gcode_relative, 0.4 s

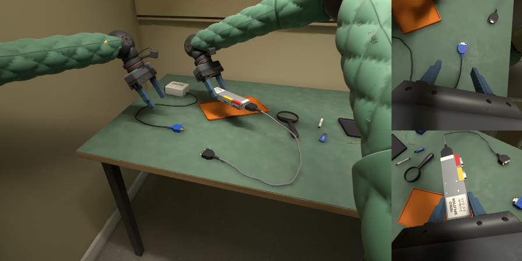R 766 -408 905, -68 -20 -71, -29 96 0, 50. L 801 -168 907, -32 -39 -86, -73 69 -4, 70. Camera 145 -39 1223, 75 -33 -57, -40 -92 0

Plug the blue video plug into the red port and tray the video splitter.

T1 G91 G1 X7.4 Y-6.3 Z5.2 A0.2 B0.0 C-2.4 S39.6
T2 G91 G1 X-49.8 Y-36.7 Z-39.3 A-1.2 B3.4 C5.2 S70.0
